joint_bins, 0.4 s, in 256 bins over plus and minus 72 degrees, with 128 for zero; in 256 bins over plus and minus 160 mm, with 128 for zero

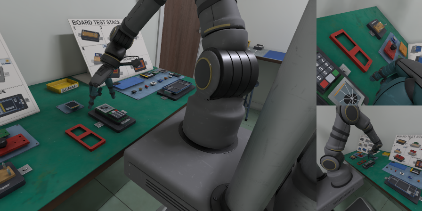R joints 36 27 33 116 30 49 -118, 405 62 54, 0 0 -100, -1 100 0, 58, tips 13 -10 103, 13 85 105, 5 37 62. Torso joints 508. Base. Camera -38 381 341, 49 -72 -49, -80 -60 9

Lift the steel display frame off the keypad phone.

127 133 127 129 127 123 126 99 128 140 117 128 117 117 128 128 128 128 128 128 128
